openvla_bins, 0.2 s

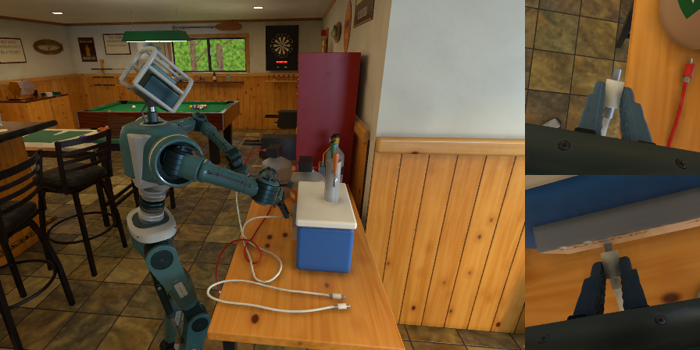R 109 178 1453, 43 86 28, -12 36 -92, 17. L -121 40 1729, 10 65 75, 98 6 -19, 18. Base. Camera 1605, -1 -93 -36

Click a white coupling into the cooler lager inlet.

136 128 127 128 126 127 0 128 128 128 128 128 128 1 128 128 128
